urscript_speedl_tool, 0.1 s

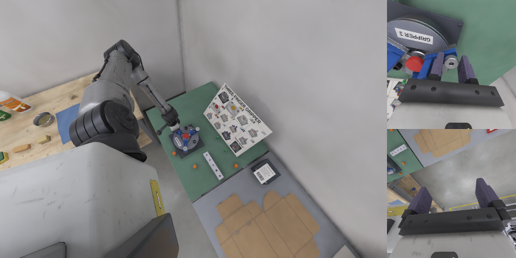R 288 221 -389, 0 100 0, 34 0 -94, 94. L -133 799 359, 0 100 0, -55 0 84, 32. Base. Head 70 66. Camera 917, 0 91 41, 100 0 0

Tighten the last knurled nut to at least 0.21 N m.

speedl(in_tool([0.000, 0.000, 0.000, 0.00, 0.00, 0.00]), a=5) # right
rq_move(0) # right
speedl(in_tool([-0.007, 0.006, 0.000, 0.02, 0.00, -1.95]), a=5) # left
rq_move(167) # left
set_base([0.000, 0.000, 0.00])
set_head([0.00, 0.00])
